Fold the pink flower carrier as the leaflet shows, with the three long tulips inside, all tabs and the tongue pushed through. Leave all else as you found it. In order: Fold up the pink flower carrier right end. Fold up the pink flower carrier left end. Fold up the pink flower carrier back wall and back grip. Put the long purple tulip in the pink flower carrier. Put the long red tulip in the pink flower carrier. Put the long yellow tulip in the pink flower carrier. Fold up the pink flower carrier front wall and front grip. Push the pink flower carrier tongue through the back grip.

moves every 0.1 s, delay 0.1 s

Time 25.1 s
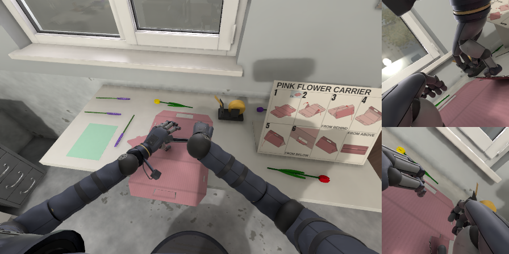C550 R506642349503598522514478597030t516516607i516578608m506544574r490540566l479539559e567622271 L481640351541571557458570442080t516503622i521408626m504408625r488407622l472406607e393615255 E508550

R489518501 L492475493t500500501
R494512500 L494481495t498492503
L498493498t498490504
Lt499492502
Rt501499500
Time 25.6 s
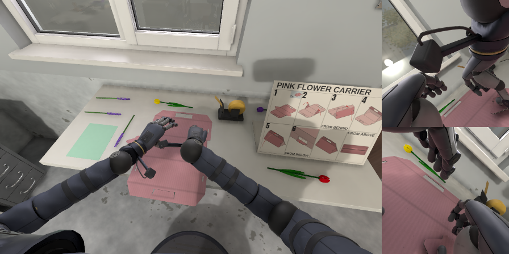C550 R502648350503597522514477596030t516516607i516578608m506544574r490540566l479539559e563623270 L478632348541571557459571443079t515501624i521408626m504408625r488407622l472406607e387610255 E508550

Lt500498500l500501500
Lt499500500i499499500m500503499r500501500
Lt500504500i498495500m500521493r500511500l500505502
Lt500509500i496490499m501538477r501537486l503524502
Lt500512499i495488498m502541462r502550461l507550486
Lt500510499m502527461r502537452l507550459
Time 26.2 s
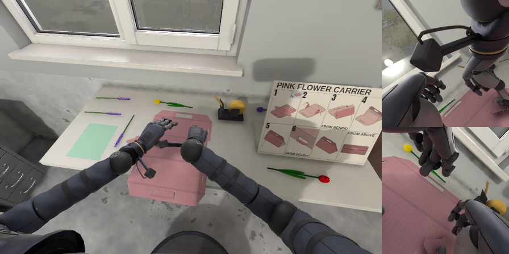C550 R502648350503597522514478596031t516516607i516578608m506544574r490540566l479539559e563623270 L478632349541571557459571443071t515505624i518400625m505438611r488433615l474422610e387610255 E508550

Lm501511475r501516460l503529454
Ll501506468
Lm500501494r500501493l500497488
L499500500t500498501i500502501m500500495r501500497l500498495
L490501501496497502500t500490502i500510502l500499497
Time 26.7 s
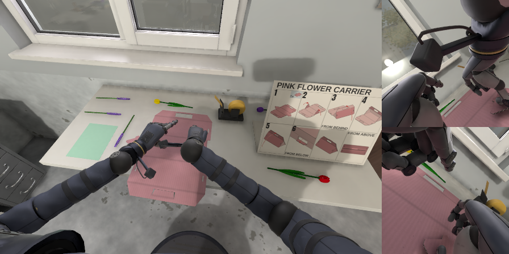C550 R502648350503597522514478596031t516516607i516578608m506544574r490540566l479539559e563623270 L478632348541571557459571443072t515512623i515394624m506456577r490460567l479462562e387610255 E508550

L478503503490494504500t500484501i500511502r500500499
Rt500499500 L472503503487492505500t500487501i500512501
R499500500 L471503503487492506500t500492500
R494493501 L472504503488492506500i500502498
R487483502 L472504504488491505500t500500497i500505490
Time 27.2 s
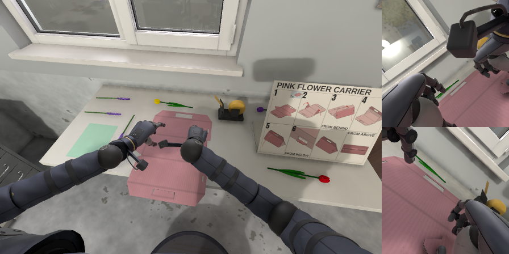C550 R502648350503598522514478596031t516515607i516578608m506544574r490540566l479539559e563623270 L465634349528584547462554425048t515496626i515410626m506456574r490460566l478461560e378597261 E508550

R485476502 L471504504487491505500t501496494i500509485
R487475502 L470504504487492506500t501490487i501510483
R496477501t500501500 L471506504487492506500t501490483i500503492
R505479499e503494507 L472509505487492506500t500493491i500501499
R515484498e512497504 L472510505488492505500t499499501i501504498m500500499r500500498l500500498
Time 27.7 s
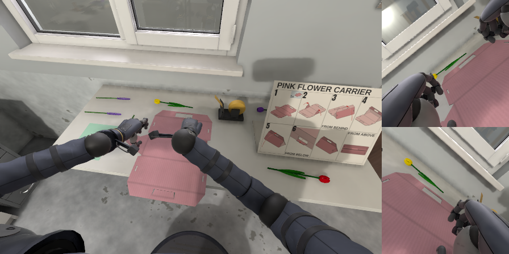C550 R497636350503597522514478596031t516515607i516578608m506544574r490540566l479539559e557620275 L448638351513595528471531409032t517486611i516421609m506456574r490460566l478461560e373584265 E508550

R523491497e518501498 L471510505488491505500t499500498i500501497m500500501r501500500l501500500
R525498496e521503494 L470510504487491506500t499500499i500501500m500501500r500499500
R524503496 L471510503487492506500t500499495i499498499m500500501r500500501l500500501
R521503497 L481507502492495504500i500499500
R517501497 L493502501
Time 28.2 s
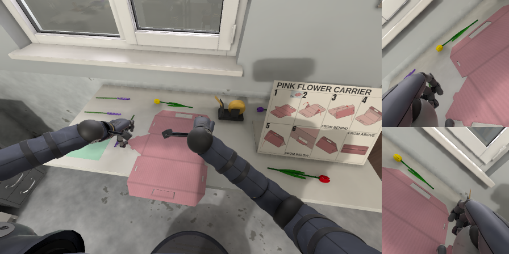C550 R509633349503597522514477596030t516516607i516578608m506544574r490540566l479539559e567620273 L431643352501600506485506401030t516484608i516422608m506457574r490460566l479461560e372579268 E508550

R513500497
R511500498 L500500500500500500500
R507500499
R503500500
hold
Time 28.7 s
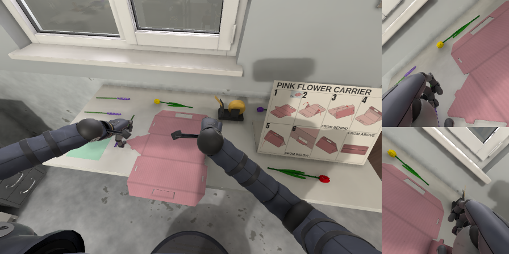C550 R515633348503597522514477596030t516516607i516578608m506544574r490540566l479539559e572621271 L431644352501600505485505401030t516484607i516422608m506456575r490460566l478461560e372579268 E508550

hold
R486499502502499500500t499497503i499503504
R473499505504497500500t499493510i499510515
R473501505507494501500t499488516i499513517
R479503503510491501500e504501497
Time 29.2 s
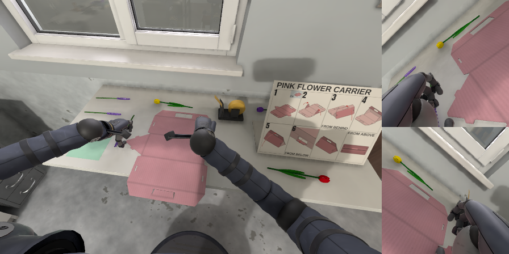C550 R507633350502596527511473596039t515511614i514586618m506544574r490540566l479539559e569621272 L431644352501600505485505401030t516484607i516422608m506456575r490460566l478461560e372579268 E508550

R484504501512490501500t501494507e510501494 L501499499
R486504500513490502500t502498502e510503492
R485505499513489502500t501498501
R485504499512489501500
R486505499512490501500t499499500
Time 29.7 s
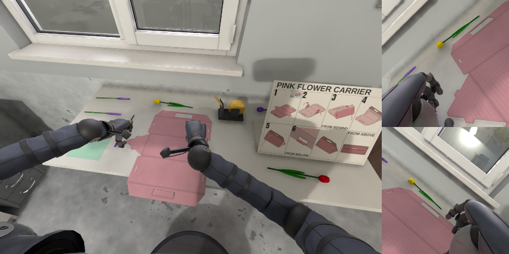C550 R498635351493588548493452587051t516502624i515592625m506544574r490540566l479539559e572622269 L431644352501600505485505401030t516484607i516422608m506456575r490460566l478461560e372579268 E508550

R486505498513490502500t499500500 L500502500
R487505497512489502500 L500513501
R488506497511490501500 L500524501
R490508498510492501500 L500524500
R491510498508494501500 L500518500e503506502
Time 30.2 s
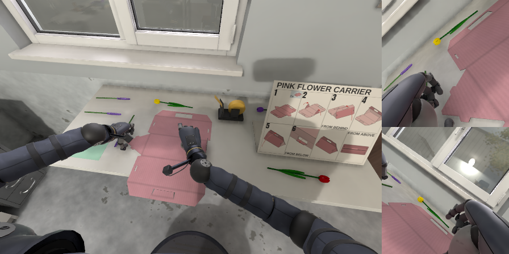C550 R490637350481575563479434572051t515502624i515592625m506544574r490540566l479539559e576624264 L431651352501600505485505401030t516484607i516422608m506456575r490460566l478461560e373582268 E508550

R495512498504496501500 L500509500
R498512500e500501497
R500508502501500500500e500499500 L499506500
R500507502e500500499 Lt501502501
Rt500495500e500501499 Lt502492500i501508500
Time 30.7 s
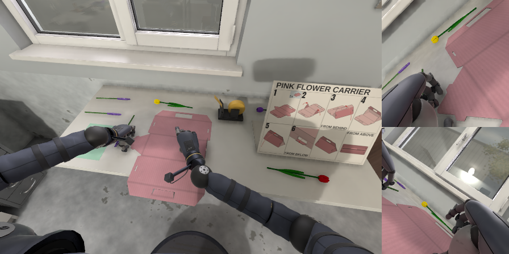C550 R487641350476571567477429567047t515506625i515592625m506544574r490540566l479539559e576625263 L431653353501600505485505401029t515483607i516422608m506456575r490460566l478461560e373583270 E508550

Rt500493499 Lt502488500i501512500
Lt502488500i501512500
R500505503500500500500t501491499 Lt502491500i501505500
Rt501490499 Lt501498501i500501499
Rt501489499 L500506501t500503500i501504498m500500499r500500499l501500499
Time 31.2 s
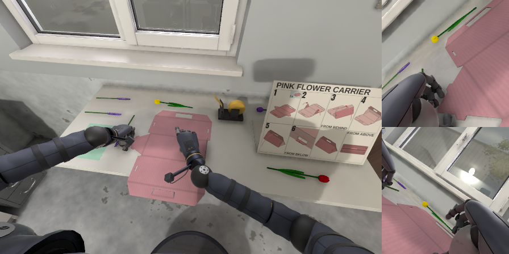C550 R487641350476571567476429567046t514507624i515592625m506544574r490540566l479539559e576625263 L431653353501600505485505401018t516476607i517430609m506456575r490460566l478461560e373583270 E508550

Rt501488499 Lt500501499i501506497m500500497r500500497l501500497
hold
R501505502t502487499 L500502500t500498500i501506498m500500497r500500497
L501497500m500500497r500500497l501500497
Rt502486499 L501492500m500500497
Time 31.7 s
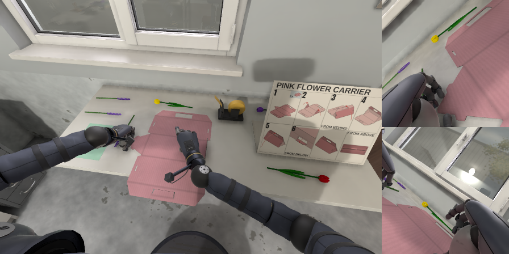C550 R487641350476571567476429567048t515505624i515592625m506544574r490540566l479539559e576625263 L431653353501600505485505401019t516477606i517431608m506456571r490460563l479461557e374583270 E508550

L503488500i501507498m500500497r500500497
Rt502486499 L505486499m500500497r500500497l500500498
Rt502486498 L507484499
L510483499t501498499m500500497r500499498l500499498
Rt502486497 L512483498
